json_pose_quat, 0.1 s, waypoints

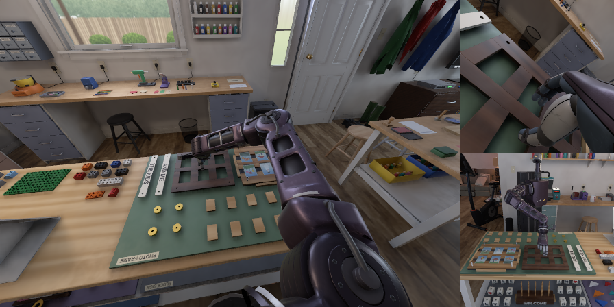R 598 -280 54, 0 0 -100, 86 -50 0, 44, tips 12 11 105, 20 67 105, 5 68 105, -8 34 55, -18 33 50. Base. Camera 117 -56 564, 59 -48 -65, -63 -77 0
{"arm": {"position": [0.598, -0.280, 0.054], "rotation": [0.001, -0.867, -0.499, 0.001], "gripper": 0.044, "thumb": [0.012, 0.011, 0.105], "index": [0.020, 0.067, 0.105], "middle": [0.005, 0.068, 0.105], "ring": [-0.008, 0.034, 0.055], "little": [-0.018, 0.033, 0.050]}, "base": [0.000, 0.000, 0.000]}

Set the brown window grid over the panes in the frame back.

{"arm": {"position": [0.601, -0.282, 0.030], "rotation": [0.001, -0.868, -0.496, -0.001], "index": [0.020, 0.067, 0.106], "little": [-0.017, 0.033, 0.050]}}
